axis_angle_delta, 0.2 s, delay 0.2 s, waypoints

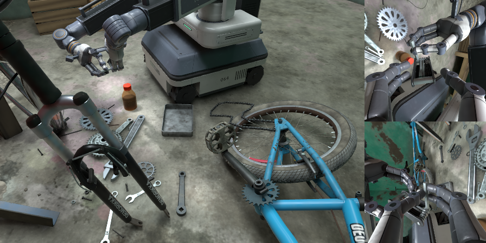R 565 199 285, -47 84 -28, 32 -13 -94, 1, tips 0 -8 145, 12 10 146, -12 11 146. L 526 215 335, 1 -70 -71, 3 -71 70, 60, tips 0 39 146, 12 -37 147, -12 -38 147. Camera 681 1176 821, -32 -68 -66, -90 43 0

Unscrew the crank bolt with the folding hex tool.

right position: 0.2 -0.1 0.0; rotation: -0.15 0.53 -0.84 8.4; gripper: 0.0; thumb: 0.0 2.9 -1.9; index: 0.0 -2.4 -1.3; middle: 0.0 -2.6 -1.4
left position: 0.4 0.3 0.2; rotation: 0.09 -0.57 0.82 5.2; gripper: 6.0; thumb: 0.0 0.0 0.0; index: 0.0 0.0 -0.1; middle: 0.0 0.0 0.0
